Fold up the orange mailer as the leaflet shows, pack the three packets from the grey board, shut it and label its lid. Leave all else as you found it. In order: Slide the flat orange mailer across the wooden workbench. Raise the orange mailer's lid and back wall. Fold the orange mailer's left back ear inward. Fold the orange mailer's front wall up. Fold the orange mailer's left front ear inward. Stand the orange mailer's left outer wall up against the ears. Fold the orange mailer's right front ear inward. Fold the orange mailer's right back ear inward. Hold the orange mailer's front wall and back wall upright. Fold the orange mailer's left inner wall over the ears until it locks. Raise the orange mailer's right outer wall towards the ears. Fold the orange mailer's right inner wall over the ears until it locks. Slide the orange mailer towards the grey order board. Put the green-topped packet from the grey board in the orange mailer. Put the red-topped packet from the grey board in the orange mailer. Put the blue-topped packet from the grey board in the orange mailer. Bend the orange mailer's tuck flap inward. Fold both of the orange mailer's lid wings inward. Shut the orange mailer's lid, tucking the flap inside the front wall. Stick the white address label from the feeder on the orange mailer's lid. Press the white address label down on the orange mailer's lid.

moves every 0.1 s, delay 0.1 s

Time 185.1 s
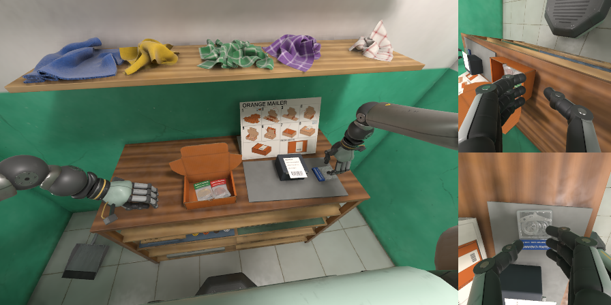C548 R620657375500600503521503402038t500472645i523527646m500527646r477527647e620550306 L429638320555582512420557481030t500525645i523477646m500477647r477477646e355550249 E493548

R501519497499499500500
R500516498
R499509500
hold
hold
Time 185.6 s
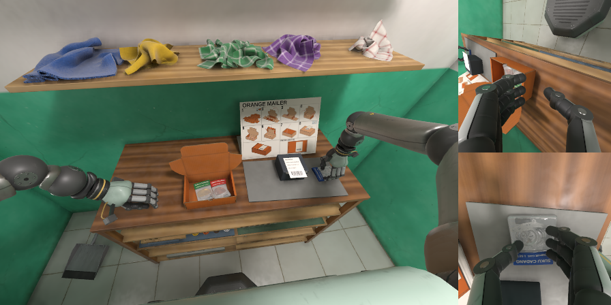C548 R620667375500600500522500402037t500472645i523527646m500527646r477527646e615557310 L429638321555582512420557482030t500525645i523477646m500477647r477477646e354550249 E493548

hold
hold
R500500499t500503500i500496500m500497500r500496500
R500501499t500504500m500496500r500495500
R500502499i500496500m500496500
R500502499t500504500i500496500m500496500r500495500
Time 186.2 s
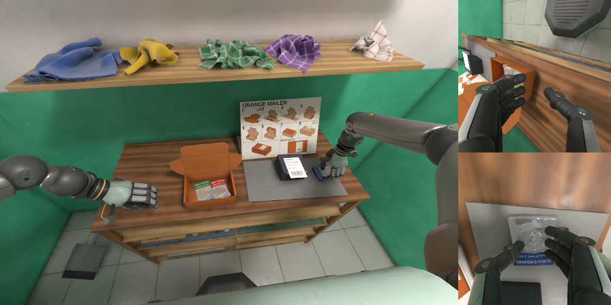C548 R620667375500600500522500402033t500474645i523525646m500524646r477524646e615558310 L429638320555582512420557482030t500525645i523477646m500477647r477477646e355550249 E493548

Rt500504500i500496500m500496500r500495500
R500503498t500504500i500495500m500496500r500495500
Rt500504500m500496500r500495500
R500503498t500504500i500496500m500496500r500495500
Rt500504500i500496500m500496500r500495500
